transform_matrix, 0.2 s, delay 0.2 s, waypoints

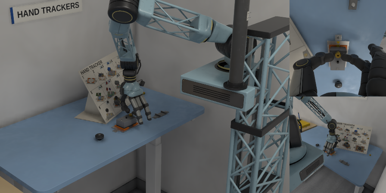R 551 117 909, -1 0 -100, -100 7 1, 19, tips 0 -23 157, 30 99 174, 0 19 160, -30 100 175. Base. Camera -759 1564 1791, 60 -71 -38, -77 -64 0
matrix: -0.070 -0.998 -0.005 0.551 -0.998 0.070 0.000 0.117 0.000 0.005 -1.000 0.909; gripper: 0.019; thumb: 0.000 -0.023 0.157; index: 0.030 0.099 0.174; middle: 0.000 0.019 0.160; ring: -0.030 0.100 0.175
base: 0.000 0.000 0.000

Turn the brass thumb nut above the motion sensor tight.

matrix: 0.275 -0.962 -0.005 0.550 -0.962 -0.275 -0.002 0.117 0.000 0.005 -1.000 0.908; gripper: 0.020; thumb: 0.000 -0.024 0.157; index: 0.030 0.119 0.162; middle: 0.000 0.020 0.160; ring: -0.030 0.115 0.165
base: 0.000 0.000 -0.001
